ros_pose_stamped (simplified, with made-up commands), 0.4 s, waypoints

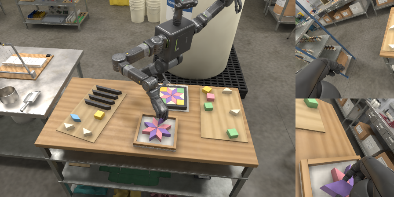R 448 -561 88, 0 0 -100, 99 -10 0, 18, tips 15 25 124, 15 69 125, 6 45 62, -10 42 56, -22 42 51. L 265 288 452, 0 0 -100, -100 0 0, 96, tips 15 12 123, 21 -106 124, 4 -106 125, -13 -107 122, -28 -104 102. Base. Camera 1071 -1228 1100, -54 48 -69, 67 74 -1
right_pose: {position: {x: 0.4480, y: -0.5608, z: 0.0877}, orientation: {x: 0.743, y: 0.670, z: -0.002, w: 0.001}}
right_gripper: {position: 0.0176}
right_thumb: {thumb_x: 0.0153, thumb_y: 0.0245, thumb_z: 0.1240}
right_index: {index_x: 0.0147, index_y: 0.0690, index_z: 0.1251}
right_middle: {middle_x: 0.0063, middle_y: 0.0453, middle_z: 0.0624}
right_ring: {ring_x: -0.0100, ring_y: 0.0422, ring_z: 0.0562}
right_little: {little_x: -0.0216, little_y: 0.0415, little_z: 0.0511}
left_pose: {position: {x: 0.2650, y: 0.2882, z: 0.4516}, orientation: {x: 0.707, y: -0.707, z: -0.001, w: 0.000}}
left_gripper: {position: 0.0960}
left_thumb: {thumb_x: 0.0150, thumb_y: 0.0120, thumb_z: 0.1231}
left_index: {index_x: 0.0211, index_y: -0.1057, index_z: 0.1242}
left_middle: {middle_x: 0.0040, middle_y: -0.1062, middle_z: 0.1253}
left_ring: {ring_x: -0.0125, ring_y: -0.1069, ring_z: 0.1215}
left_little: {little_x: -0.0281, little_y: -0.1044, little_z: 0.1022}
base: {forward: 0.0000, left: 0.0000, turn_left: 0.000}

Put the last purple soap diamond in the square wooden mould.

right_pose: {position: {x: 0.4494, y: -0.5647, z: 0.0682}, orientation: {x: 0.740, y: 0.673, z: -0.001, w: 0.001}}
right_gripper: {position: 0.0021}
right_thumb: {thumb_x: 0.0157, thumb_y: 0.0346, thumb_z: 0.1219}
right_index: {index_x: 0.0164, index_y: 0.0584, index_z: 0.1222}
right_middle: {middle_x: 0.0063, middle_y: 0.0453, middle_z: 0.0623}
right_ring: {ring_x: -0.0105, ring_y: 0.0417, ring_z: 0.0567}
right_little: {little_x: -0.0212, little_y: 0.0415, little_z: 0.0510}
left_pose: {position: {x: 0.2648, y: 0.2881, z: 0.4517}, orientation: {x: 0.707, y: -0.707, z: -0.001, w: 0.000}}
